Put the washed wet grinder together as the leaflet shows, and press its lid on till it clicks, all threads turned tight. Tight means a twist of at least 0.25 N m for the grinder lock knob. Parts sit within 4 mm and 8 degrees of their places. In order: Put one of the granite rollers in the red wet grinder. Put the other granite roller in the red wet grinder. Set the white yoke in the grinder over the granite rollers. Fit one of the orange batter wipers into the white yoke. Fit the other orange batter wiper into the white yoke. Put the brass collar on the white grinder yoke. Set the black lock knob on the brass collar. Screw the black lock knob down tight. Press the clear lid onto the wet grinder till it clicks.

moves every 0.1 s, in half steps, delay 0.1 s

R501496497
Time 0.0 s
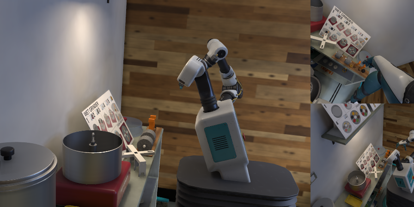C515 R557589665500600500401500516096t515488623i521606624m504606625r487607622l472604602e617596702

hold
Ri501500500r500489501l500498501
Ri502500500m501500500r500458494l502476507
Rm502500500r502437467l506446496
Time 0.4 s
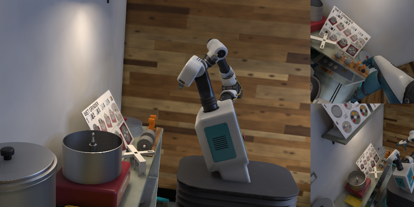C515 R557589665500600500401500516096t515488623i522605624m504606625r487588622l472597606e617597703

Rm502500500r503451448l507440468
Ri501500500r502479458l505464455
Rl501490466
hold
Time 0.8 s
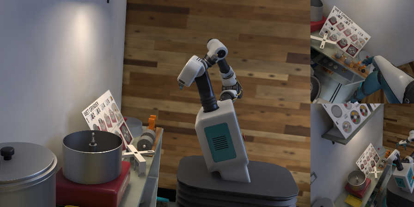C515 R557589665500600500401500516096t515488623i524605624m506606625r490539571l479538566e617597703

Rr500500498l500502495
R503492495r500500498l500501497
R503486495r500500498l501500498e494494506
R505476494501500502500r500500498e490486509
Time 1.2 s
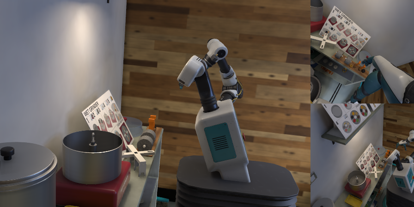C515 R557588665500600500401500516096t515488623i524605624m506606625r490539568l478539560e618596702

R505466496e484476516
R505460496r500501499e484468516
R503452497r500501499e490458514
R503444495e502448506
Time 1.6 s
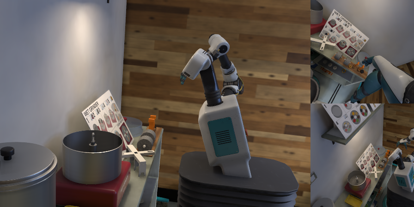C515 R558581665499600500401499516096t515488623i524605624m506606625r490540567l479539560e618588703

R501440496501500502500e509442501
R501442496e505448503
R501450496e495456510
R499454496e489460512
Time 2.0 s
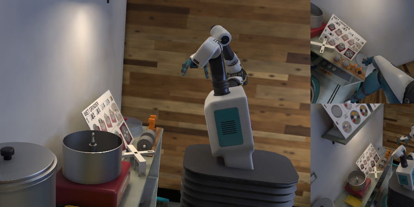C515 R558570665499600500401499516096t515488623i524605624m506606625r490540567l479539560e621576703

R499456496e486462515
R501454496e489460512
R501452496e494458508
R501452496e494458508
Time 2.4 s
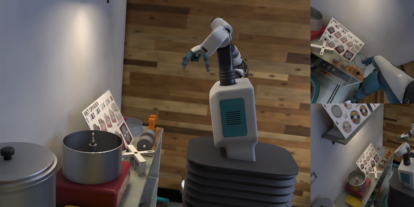C515 R558562665499600500401499516096t515488623i524605624m506606625r490540567l479539560e621569704

R499456496e488464510
R499456496e488464510
R499454496e497458505
R499454496e501456504
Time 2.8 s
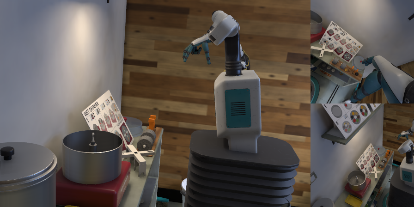C515 R558552665499600500401499516096t515488623i524605624m506606625r490540567l479539560e622556704

R499454496e499458504
R499456496500500500500e494462506
R497456497e494464506
R496454495e501458502
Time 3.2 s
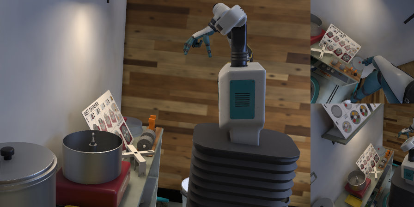C515 R558544665499600500401499516096t515488623i524605624m506606625r490540567l479539560e624547704

R496452495e504454501
R498454494e495460506
R499454496e497460505
R497454497e501458502
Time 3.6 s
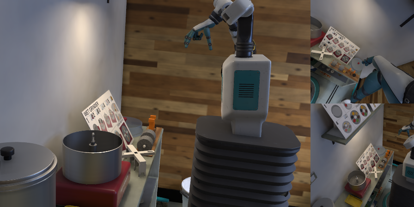C515 R558535665499600500401499516096t515488623i524605624m506606625r490540567l479539560e626536703

R495456497e501458502
R496458495500500500500e495464506
R496458495e494464506
R496456495e499460503
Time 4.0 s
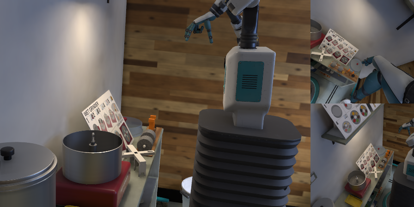C515 R558527665499600500401499516096t515488623i524605624m506606625r490540567l479539560e628527703

R495456497e497460503
R495458497e494466506
R495462497499500498500e485474511
R496470495e466490519
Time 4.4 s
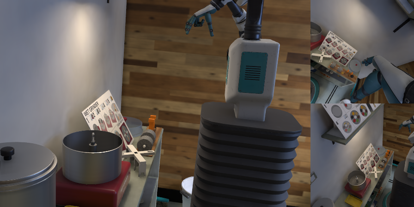C515 R558519665499600500401500516096t515488623i524605624m506606625r490540567l479539560e629518703

R494480495e469500516
Re482504510
hold
hold
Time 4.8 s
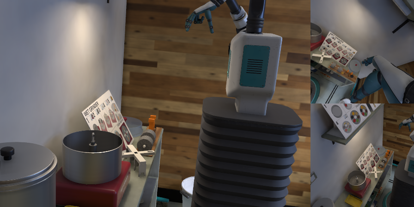C515 R557517665500600500401500516096t515488623i524605624m506606625r490540567l479539560e625517705

hold
hold
hold
B496505508
B489514523
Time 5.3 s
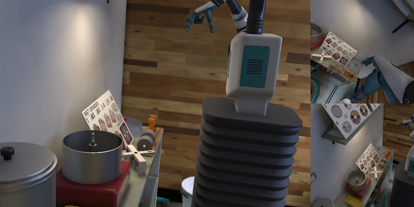C515 R557517665500600500401500516096t515488623i524605624m506606625r490540567l479539560e625516704

B480525540
B473532552
B470537558
B469537560
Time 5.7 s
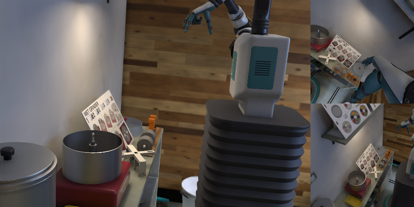C515 R554518648500600500400500504096t515488623i524605624m506606625r490540567l479539560e618515692

B473533553
B480525541
B488515525
hold
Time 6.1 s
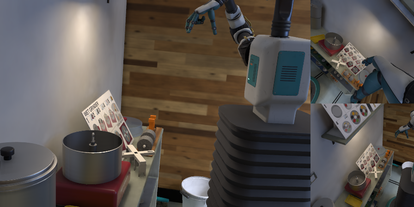C515 R555517626500600500400500490096t515488623i524605624m506606625r490540567l479539560e608518683

hold
hold
hold
hold
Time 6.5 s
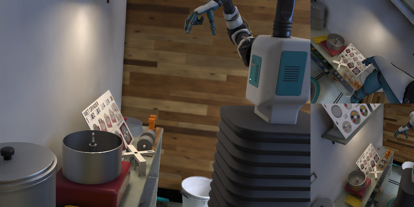C515 R553517627500600499401500489096t515488623i524605624m506606625r490540567l479539560e609517682

hold
hold
hold
hold
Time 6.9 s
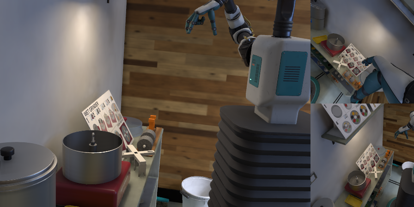C515 R554517626500600500401500489096t515488623i524605624m506606625r490540567l479539560e610516682

hold
R498496490
R497498486496498498500
R495500482492498496500
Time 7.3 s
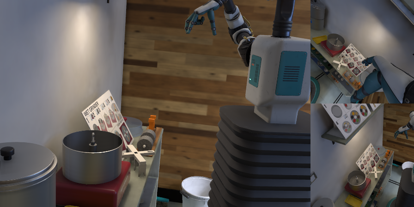C515 R554517626500600500401500489096t515488623i524605624m506606625r490540567l479539560e610516682

R491500476488498494500
R489502470486498493500
R491504464482496491500
R492504458478496489500
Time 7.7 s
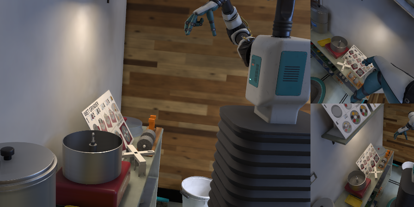C515 R553519621504599490401503487096t515488623i524605624m506606625r490540567l479539560e606518683

R490504452474496487500
R490504448469496483500
R494502446465494481500
R496500442463496477500
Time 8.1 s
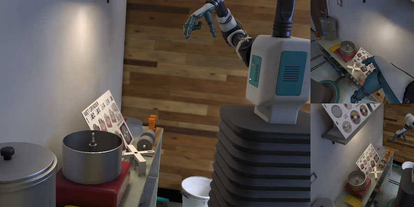C515 R552521612515595471402510483096t515488623i524605624m506606625r490540567l479539560e598523683

R496496440459496471500
R498494438457498466500
R500490438455498462500
R500486440454498458500
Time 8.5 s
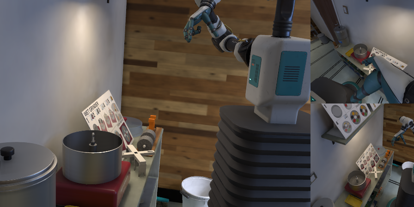C515 R553520601532580449405522476096t515488623i524605624m506606625r490540567l479539560e590529682

R500480442450498452500e443570482
R498474448450500446500e439582474
R494468454448500440500e447582470
R489464460449498432500e463582473
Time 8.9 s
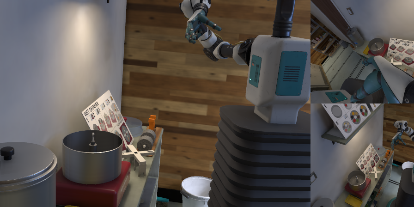C515 R554515589555537425419545462096t515488623i524605624m506606625r490540567l479539560e578546678

R485462469449498426500e471584467
R477460479449496420500
R468466491451494416500
R456466502451490410500
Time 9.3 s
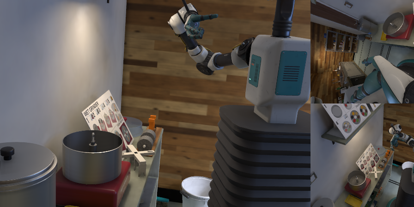C515 R551506584560475424450563440096t515488623i524605624m506606625r490540567l479539560e573564670

R446476512451488406500
R435488520450482402500
R427504529450480402500
R423522525451488418500
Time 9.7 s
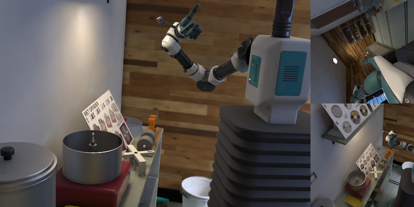C515 R537500589529419449500553415096t515488623i524605624m506606625r490540567l479539560e575584658

R426538509454516448500
R442546492465550479500
R454550488476572495500
R460552493486580499500
